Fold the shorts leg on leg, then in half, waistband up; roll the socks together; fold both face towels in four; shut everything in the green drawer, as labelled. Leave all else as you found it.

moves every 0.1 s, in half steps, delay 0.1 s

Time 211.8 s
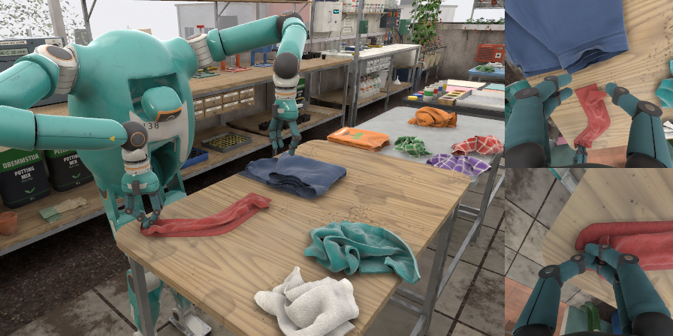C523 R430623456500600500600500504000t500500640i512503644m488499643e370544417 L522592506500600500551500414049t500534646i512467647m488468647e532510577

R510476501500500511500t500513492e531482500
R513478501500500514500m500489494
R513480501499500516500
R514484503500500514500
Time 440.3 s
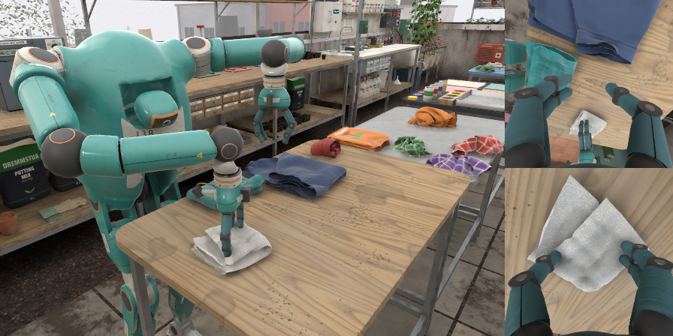C523 R487621431501600507511493599071t500460647i512547649m488547649e413560413 L514583503501600500591499458050t500534646i512467647m488467647e534528576

R493504496494490500500t500512497i500488498m500487498
R494504497490492501500i500491497m500491497
R499504499490494501500t500511498i500486497m500486497
Rt500506499i500490498m500491498
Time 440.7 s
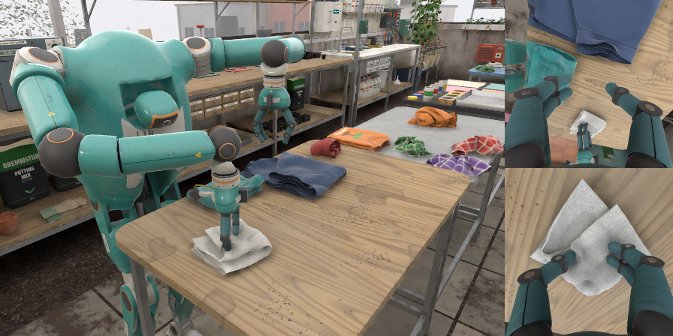C523 R485621430500600502504498600041t500474643i512533646m488532646e413560413 L514583503501600500591499458050t500534646i512467647m488467647e534528576

R500502500497498500500t500502501i500494500m500495500
Rt500500501m500498500
Rt500499502m500499501
Rt500499501
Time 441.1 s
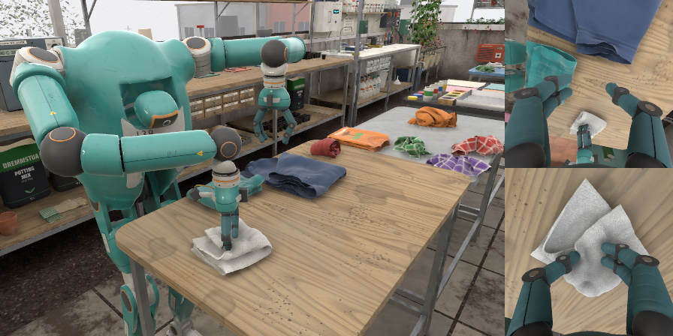C523 R485622430500600500503500600030t500478645i512525646m488525646e413560413 L514583503501600500591499458050t500534646i512467647m488467647e534528576

Rm500500501
Rm500499500
R499500499m500500501
R499500496t500497501i500501501m500501501
R500500492t500491501i500505501m500506501
R500502492t500489501i500506501m500507500
R500500492i500505500
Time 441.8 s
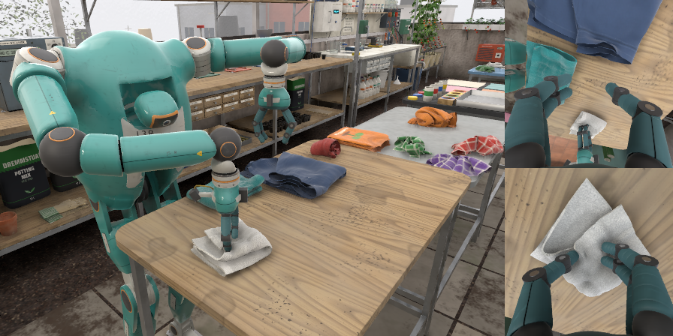C523 R485622429500600500503500600038t500473645i512528647m488528647e413559413 L514583503501600500591499458050t500534646i512467647m488467647e534528576

R500500492t500492500i500507500m500507500
R500500492t500494500i500506500m500507500
R499502493t500493500i500508500m500507500
R499500493t500494500m500506500
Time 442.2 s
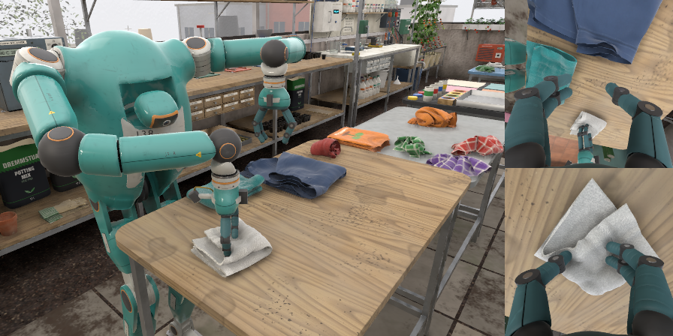C523 R485622427500600500503500600054t500464646i512535647m488535647e413559413 L514583503501600500591499458050t500534646i512467647m488467647e534528576

R500500494t500493500i500506500m500506500
R501500493t500493500i500507500m500507500
R501500493t500492500i500507500m500506500
R500500494t500492500i500506500m500505500
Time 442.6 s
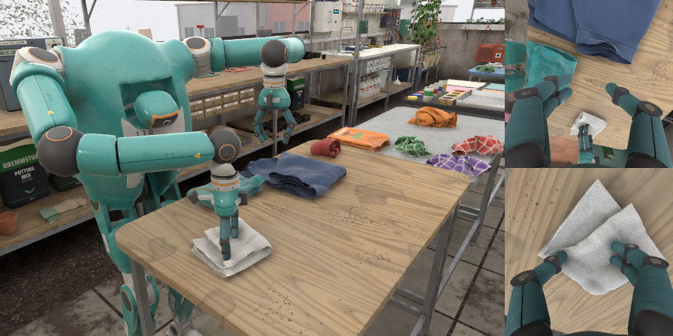C523 R485622426500600500503500600068t500457646i512542647m488542647e412559412 L514583503501600500591499458050t500534646i512467647m488467647e534528576

Rm500504500
Ri500501500
Rm500503500
Rm500501500
R497502500t500505500i500497500m500497500
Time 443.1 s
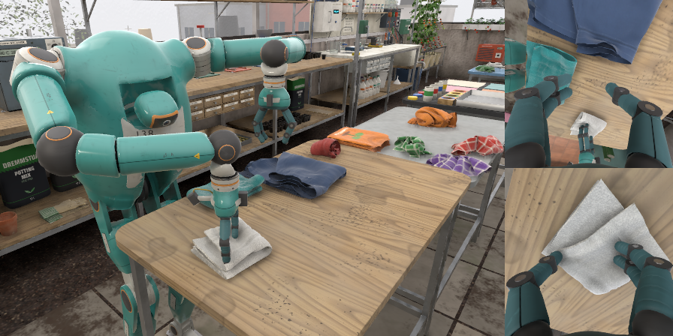C523 R485622425500600500503500600077t500451646i512545647m488546647e412559412 L514583503501600500591499458050t500534646i512467647m488467647e534528576

R491502503t500509500i500494500m500493500
R487500504t500512499i500492499m500491499
R486500505
R483500505t500506500i500494500m500494500
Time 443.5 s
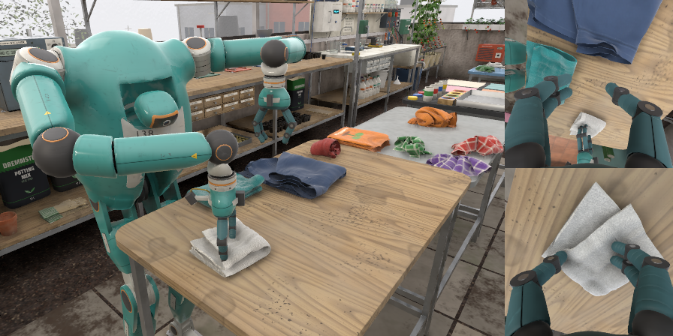C523 R483622426500600500503500600060t500462645i512539646m488538646e410559411 L514583503501600500591499458050t500534646i512467647m488467647e534528576

R480500505t500504500i500495500m500495500
R477500505t500502500
R476502507
R473500510t500501500i500498500m500498500
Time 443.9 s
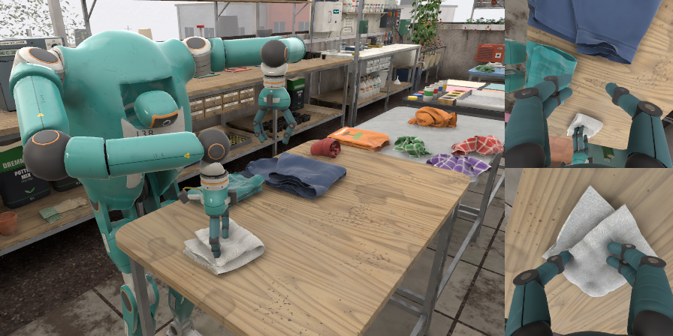C523 R478622427500600500503500600052t500465645i512534646m488534646e406560409 L514583503501600499591499458050t500534646i512467647m488467647e534528576

R470500512e479498487
R469502517
R467502521
R466500522
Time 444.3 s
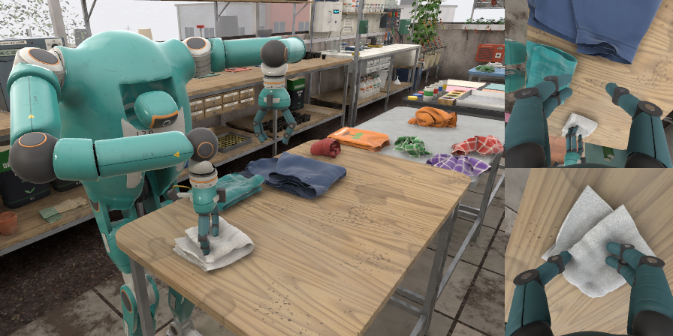C523 R471622431500600500503500600051t500465645i512533646m488533646e401560407 L514583503501600500591499458050t500534646i512467647m488467647e534529576

R467500526
R466502528
R463500531
R461500532
